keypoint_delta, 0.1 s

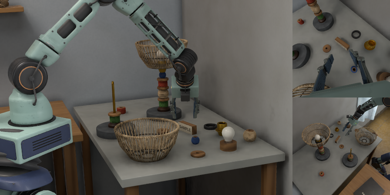R 124 504 1779, 2 81 59, 100 1 -5, 64. Base. Camera 1350, -1 24 97, 100 4 0

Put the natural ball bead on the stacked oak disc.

R545501488514504501512503484 B500500500
